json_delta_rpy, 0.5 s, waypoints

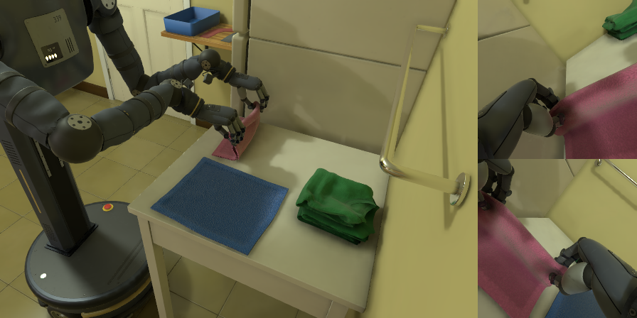R 562 125 874, 36 10 -93, 89 26 38, 2, tips 17 40 123, 22 57 126, 3 57 125, -12 50 122, -27 53 109. L 573 321 873, 37 4 -93, -92 -9 -37, 5, tips 16 -41 122, 21 -61 125, 5 -61 125, -13 -57 122, -27 -59 109. Base. Camera 833 -635 1422, -25 75 -61, 94 34 4

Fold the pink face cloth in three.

{"right": {"position": {"x": -24.7, "y": 2.1, "z": -16.5}, "rotation": {"roll": 2.0, "pitch": -6.9, "yaw": 1.1}, "grip": 0.00, "thumb": {"thumb_x": 0.3, "thumb_y": 10.0, "thumb_z": -4.4}, "index": {"index_x": -1.1, "index_y": -10.2, "index_z": -4.0}, "middle": {"middle_x": 0.5, "middle_y": -5.0, "middle_z": -2.2}, "ring": {"ring_x": 0.0, "ring_y": -0.1, "ring_z": 0.0}, "little": {"little_x": -0.1, "little_y": 0.4, "little_z": 0.0}}, "left": {"position": {"x": -22.0, "y": 2.5, "z": -17.3}, "rotation": {"roll": 0.9, "pitch": -7.4, "yaw": 1.9}, "grip": 0.00, "thumb": {"thumb_x": 1.3, "thumb_y": -6.7, "thumb_z": -3.2}, "index": {"index_x": -0.3, "index_y": 7.2, "index_z": -2.3}, "middle": {"middle_x": -0.3, "middle_y": 3.0, "middle_z": -1.5}, "ring": {"ring_x": 0.0, "ring_y": -0.1, "ring_z": -0.2}, "little": {"little_x": 0.2, "little_y": -0.9, "little_z": 0.0}}}
